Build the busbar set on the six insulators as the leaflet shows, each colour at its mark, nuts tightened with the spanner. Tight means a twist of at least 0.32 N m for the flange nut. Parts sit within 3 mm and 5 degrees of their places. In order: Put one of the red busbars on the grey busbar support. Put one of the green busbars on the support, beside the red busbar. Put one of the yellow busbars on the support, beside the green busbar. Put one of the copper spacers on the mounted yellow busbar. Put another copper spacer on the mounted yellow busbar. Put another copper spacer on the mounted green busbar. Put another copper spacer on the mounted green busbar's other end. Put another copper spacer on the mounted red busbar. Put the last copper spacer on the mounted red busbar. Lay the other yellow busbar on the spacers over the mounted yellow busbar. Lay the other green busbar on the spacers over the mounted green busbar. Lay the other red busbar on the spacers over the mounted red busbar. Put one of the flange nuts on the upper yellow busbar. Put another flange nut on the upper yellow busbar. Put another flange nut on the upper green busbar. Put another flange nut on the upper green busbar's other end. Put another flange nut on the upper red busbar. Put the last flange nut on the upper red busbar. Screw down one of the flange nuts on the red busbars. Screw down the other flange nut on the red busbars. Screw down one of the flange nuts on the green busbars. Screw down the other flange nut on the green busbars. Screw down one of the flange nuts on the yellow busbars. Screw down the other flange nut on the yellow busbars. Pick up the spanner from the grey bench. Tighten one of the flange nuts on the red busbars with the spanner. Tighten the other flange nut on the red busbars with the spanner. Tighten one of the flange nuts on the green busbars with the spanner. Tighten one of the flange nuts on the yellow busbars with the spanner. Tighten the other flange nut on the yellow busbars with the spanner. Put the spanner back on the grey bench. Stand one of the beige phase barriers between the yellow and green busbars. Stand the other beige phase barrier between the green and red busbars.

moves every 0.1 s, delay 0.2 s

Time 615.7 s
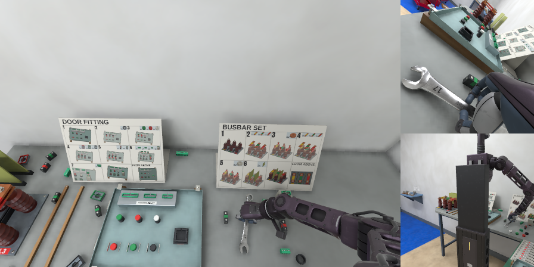C549 R543700311499600500402499522005t515525591i515549590m505538553r491536547l482532546e585606271 E491549

hold
hold
hold
Rt501505498i501496498
Rt500500501i500499500
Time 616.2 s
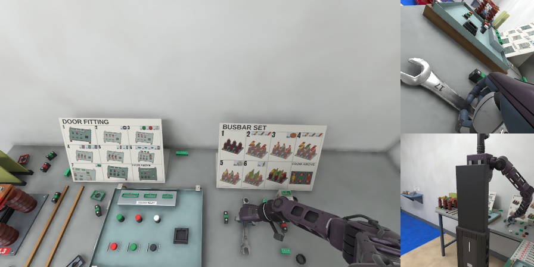C549 R544703311500600500402500522005t515526591i515549591m505538553r491536547l482532546e583608271 E491549

Rt500498500i500502500
Rt500495501i500504500
Rt499491500i499510499m500499502r500500501l500500501
Rt499494500m500500505r500498503l500501502
Rt500497499i499506500m500500505r501497504l500501502
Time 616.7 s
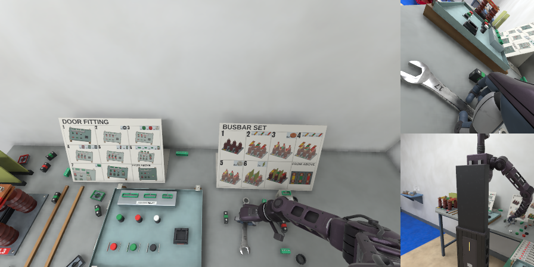C549 R544703311500600500402500522013t514520592i515555591m505537553r491536548l482532546e583608270 E491549

Rt500500499m500500505r500499505l501501502
R499495500m500499504r500500503l501501502
R499487500m500499503r500501503
R500478500m500500502r500500502l500500501
R499470500
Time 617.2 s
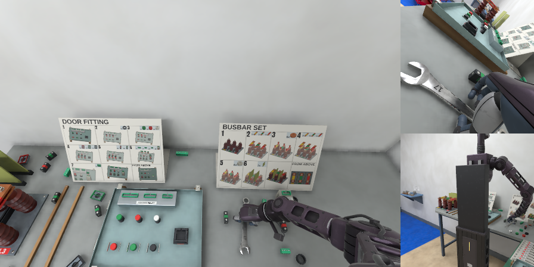C549 R544701311500600500402500522018t514518591i514561591m505536561r491534554l482533549e585607271 E491549

R499464500
R499459500r500500501
R499461499
R499467499
R499479499
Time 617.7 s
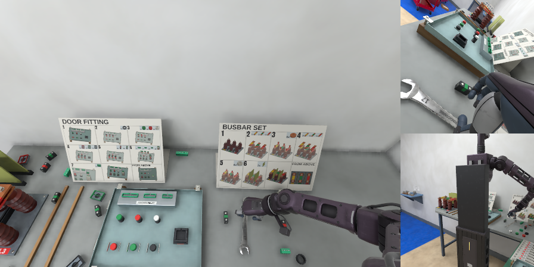C549 R544684311500600501402500522018t514518591i514561591m505537562r492534555l482533550e596593272 E491549

Re504491503
R498497499
R498499500
hold
R499497500
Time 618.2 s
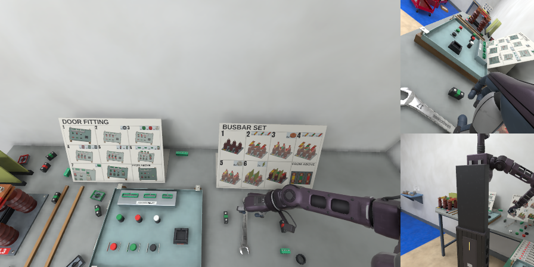C549 R544679311500600500402500522018t514518591i514561591m505537562r492534556l482533550e599589273 E491549

R499484499
R499467500
R499452500
R499445500
R499441499
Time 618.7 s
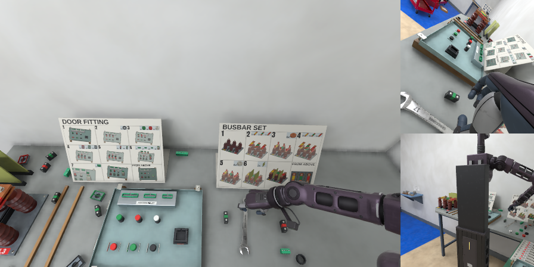C549 R544667311500600501402500522018t514518591i514561591m505537562r492534556l482533550e603581273 E491549

R499442499
R498451499
R498462500
R498479500
hold
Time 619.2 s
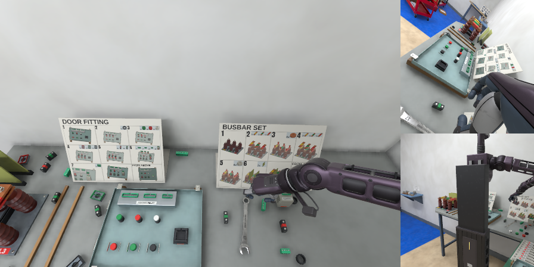C549 R544641311500600501402500522018t514518591i514561591m505537562r492534556l482533550e609567268 E491549

R498499500
hold
hold
B500501500
B500504500
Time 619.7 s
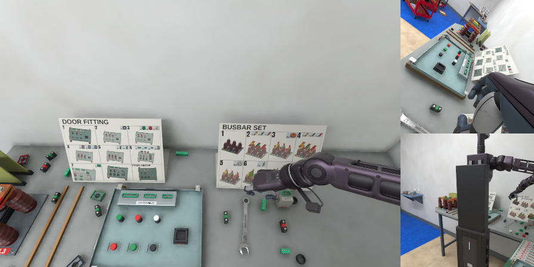C549 R544640311500600500402499522018t514518591i514561591m505537562r492534556l482533550e610566268 E491549

B500509499
B500514498
R497499499500500499500 B499518498
B499522498
B499527497
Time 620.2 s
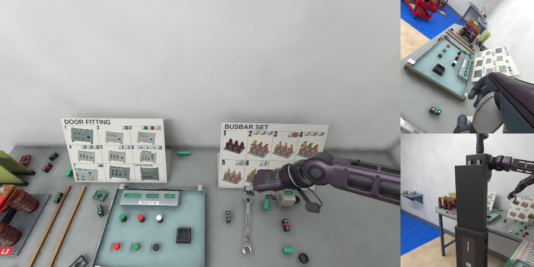C549 R543640311500600500402500522018t514518591i514561591m505537562r492534556l482533550e609566268 E491549

B499532496
B499536496
B499540496
B499544496
B499548495
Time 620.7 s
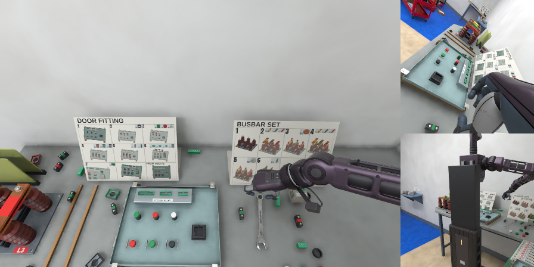C549 R543640311500600500402500522018t514518591i514561591m505537562r492534556l482533550e609566268 E491549

B499551495
B498554494
B498557494
B498561493
B499563493
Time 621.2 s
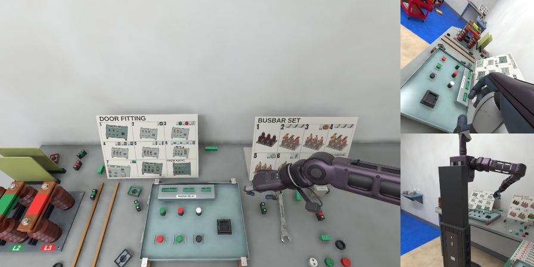C549 R543640311500600500402500522018t514518591i514561591m505537562r492534556l482533550e609566268 E491549

B498567493
B498570493
B498570493
B498572492
B498575492
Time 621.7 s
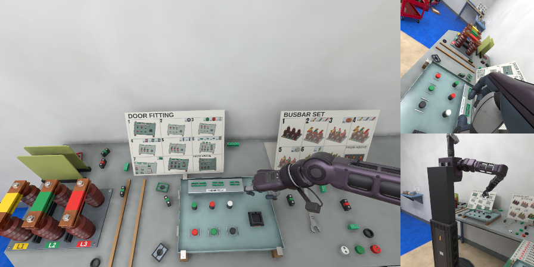C549 R544640311500600500402500522018t514518591i514561591m505537562r492534556l482533550e613566269 E491549

B498576492
B498578492
B498578492
B498578492
B498578492
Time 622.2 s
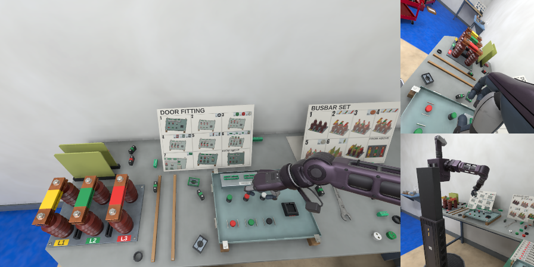C549 R544640311500600500402500522018t514518591i514561591m505537562r492534556l482533550e610566268 E491549

B498579492
B499579492
B499577492
B498577491
B498577491
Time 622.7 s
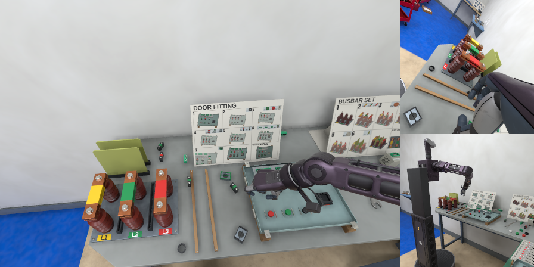C549 R544640311500600500402500522018t514518591i514561591m505537562r492534556l482533550e610566268 E491549

B498574492
B498571493
B498570493
B498568493
B498566493
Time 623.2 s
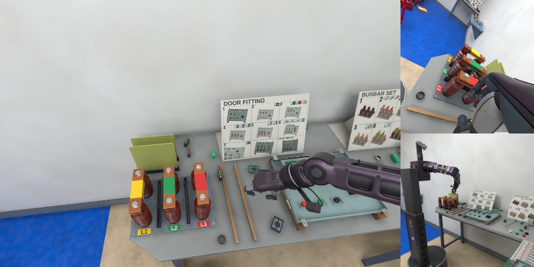C549 R544640311500600500402500522018t514518591i514561591m505537562r492534556l482533550e613566269 E491549

B498564493
B499561493
B499558494
B499554495
B498551495
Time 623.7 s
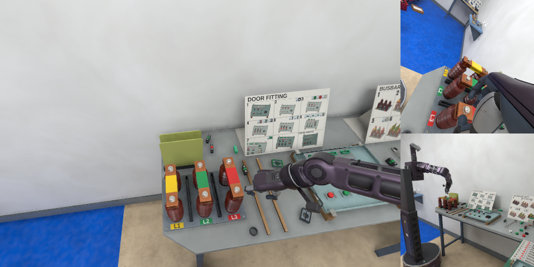C549 R544640311500600500402500522018t514518591i514561591m505537562r492534556l482533550e610566268 E491549

B499548495
B499543495
B499539496
B499535496
B499531497
